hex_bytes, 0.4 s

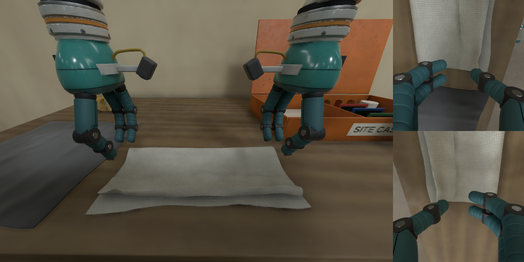R 152 127 205, 0 100 -2, 1 2 100, 27, tips 0 -22 144, 12 22 146, -12 22 146. L -138 126 197, 0 100 -1, 1 -1 -100, 33, tips 0 25 145, 12 -25 147, -12 -25 147. Base. Head 0 28. Camera 215, 0 47 88, 100 0 0

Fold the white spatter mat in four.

807860973800800800D7980082E8018007CF7FA8007CC7FA8167A8978800800800DA78007A67F98008528038008587F9800800800800800
